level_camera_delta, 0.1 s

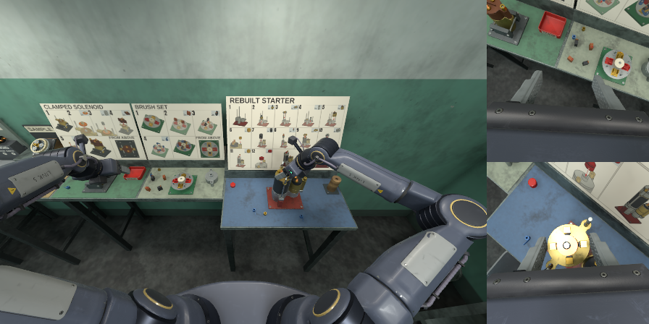R 168 558 494, -36 86 37, 71 0 70, 64. L -471 489 428, -14 82 56, 97 0 25, 76. Base. Head 0 45. Camera 749, 0 71 71, 100 0 0

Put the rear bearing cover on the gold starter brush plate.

R500489501500500500500 L500500500 B500500500
